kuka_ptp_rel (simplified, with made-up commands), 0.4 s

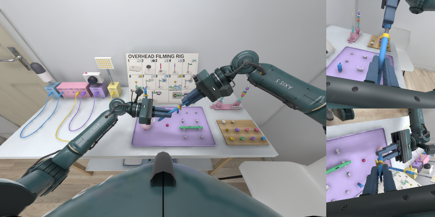R joints 70 51 -61 110 -71 70 -126, 427 -92 206, -2 70 -72, 1 72 70, 11. L joints 28 28 -37 104 -78 56 -59, 425 -24 138, 1 -98 -19, -100 -1 0, 11. Torso joints 363. Base. Head 0 46. Camera 110 0 493, 70 0 -72, 0 -100 0

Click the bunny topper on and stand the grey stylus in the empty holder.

R: PTP_REL {A1 -1.17, A2 -2.06, A3 -1.46, A4 0.06, A5 -2.71, A6 -2.02, A7 1.05}
R: GRIP(5.7)
L: GRIP(5.2)
